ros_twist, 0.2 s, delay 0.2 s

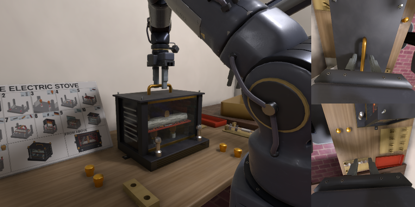R 384 -237 252, 20 0 -98, 98 -1 20, 30. L 543 31 254, 0 0 -100, -100 1 0, 38. Base. Camera -1 492 311, 77 -62 -18, -63 -78 -1

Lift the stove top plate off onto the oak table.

right_twist: {linear: {x: 0.000, y: 0.000, z: 0.000}, angular: {x: 0.00, y: 0.00, z: 0.00}}
right_gripper: {position: 0.030}
left_twist: {linear: {x: 0.000, y: 0.000, z: 0.000}, angular: {x: 0.00, y: 0.00, z: 0.00}}
left_gripper: {position: 0.000}
cmd_vel: {linear: {x: 0.000, y: 0.000}, angular: {z: 0.00}}
